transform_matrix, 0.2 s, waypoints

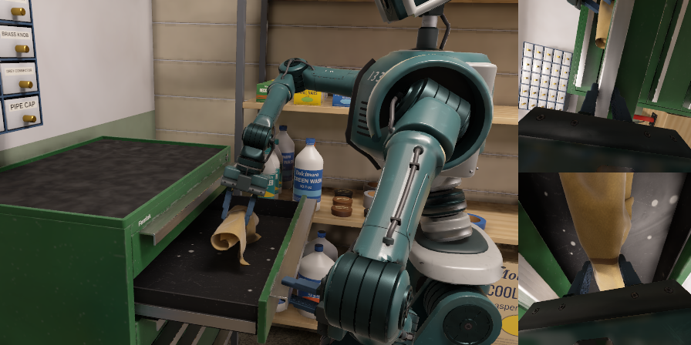R 420 -79 862, 20 19 -96, -97 -6 -22, 46. L 253 169 823, 94 -34 0, 0 0 -100, 24. Base. Camera 181 932 1265, 17 -95 -26, -98 -19 3
right matrix: 0.099 -0.974 0.202 0.420 -0.980 -0.060 0.188 -0.079 -0.171 -0.216 -0.961 0.862; gripper: 0.046
left matrix: -0.343 0.002 0.939 0.253 -0.939 0.000 -0.343 0.169 -0.001 -1.000 0.002 0.823; gripper: 0.024
base: 0.000 0.000 0.000

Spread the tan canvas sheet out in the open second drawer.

right matrix: 0.080 -0.986 0.149 0.406 -0.981 -0.052 0.185 -0.079 -0.175 -0.161 -0.971 0.839; gripper: 0.036
left matrix: -0.343 0.001 0.939 0.253 -0.939 0.000 -0.343 0.169 0.000 -1.000 0.001 0.823; gripper: 0.000
